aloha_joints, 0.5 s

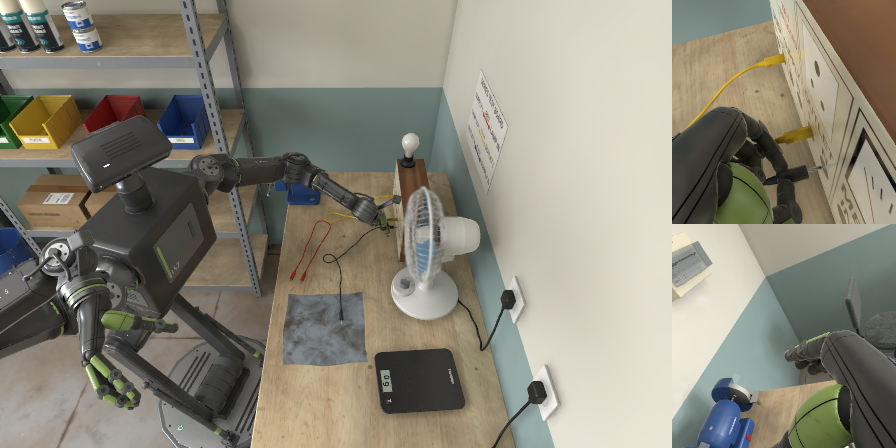R joints 30 117 26 137 80 -93 147, 345 -358 1375, 89 10 -45, 13 -99 5, 96, tips 15 -12 123, 21 106 124, 4 106 125, -13 107 122, -28 104 102. L joints 53 54 -59 83 32 -96 146, 539 479 902, 43 8 -90, 39 -92 11, 2, tips 18 -34 106, 19 -57 108, 7 -45 63, -10 -43 56, -22 -42 51. Torso joints 459. Base. Camera 720 -561 1977, -24 66 -71, 95 32 -2
[0.926, 0.938, -1.032, 1.453, 0.554, -1.682, 2.541, 0.02, 0.018, -0.034, 0.106, 0.019, -0.057, 0.108, 0.007, -0.045, 0.063, -0.010, -0.043, 0.056, -0.022, -0.042, 0.051, 0.518, 2.043, 0.457, 2.396, 1.397, -1.617, 2.562, 1.00, 0.015, -0.012, 0.123, 0.021, 0.106, 0.124, 0.004, 0.106, 0.125, -0.013, 0.107, 0.122, -0.028, 0.104, 0.102, 0.459, 0.000, 0.000, 0.000]

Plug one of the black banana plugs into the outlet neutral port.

[0.938, 0.921, -1.032, 1.420, 0.547, -1.672, 2.526, 0.00, 0.018, -0.038, 0.104, 0.020, -0.053, 0.106, 0.007, -0.045, 0.063, -0.011, -0.043, 0.056, -0.021, -0.041, 0.051, 0.517, 2.043, 0.457, 2.396, 1.397, -1.616, 2.562, 1.00, 0.015, -0.012, 0.123, 0.021, 0.106, 0.124, 0.004, 0.106, 0.125, -0.013, 0.107, 0.122, -0.028, 0.104, 0.102, 0.459, 0.000, 0.000, 0.000]
